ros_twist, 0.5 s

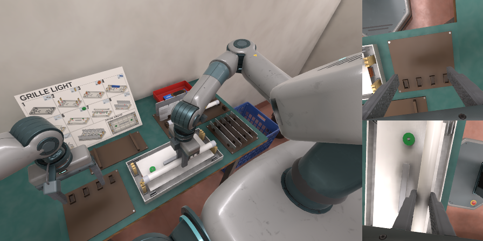R 375 3 80, 0 0 -100, -100 -3 0, 25. L 395 345 165, 0 0 -100, -3 100 0, 100. Base. Camera 54 221 734, 57 -37 -73, -51 -86 3

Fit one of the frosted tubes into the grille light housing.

right_twist: {linear: {x: 0.002, y: 0.000, z: -0.026}, angular: {x: 0.00, y: 0.00, z: -0.02}}
right_gripper: {position: 0.020}
left_twist: {linear: {x: 0.000, y: 0.000, z: 0.000}, angular: {x: 0.00, y: 0.00, z: 0.00}}
left_gripper: {position: 0.100}
cmd_vel: {linear: {x: 0.000, y: 0.000}, angular: {z: 0.000}}
